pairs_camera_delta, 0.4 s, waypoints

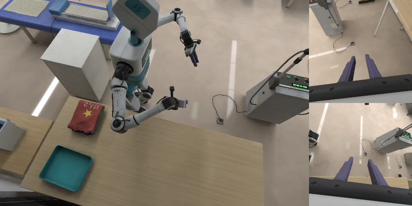R 191 -9 1213, 44 -4 90, 89 14 -43, 51. L 336 -320 1419, 45 63 64, -38 78 -50, 34. Base. Camera 2100, 2 -46 -89

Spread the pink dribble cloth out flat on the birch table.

R: position x=+1 y=+0 z=+0 rotation rx=+0.0 ry=-0.1 rz=+0.0 | L: position x=+0 y=+0 z=+0 rotation rx=+0.0 ry=-0.1 rz=+0.0 grip=+1 | base forward=+115 left=+0 turn_left=-0.1
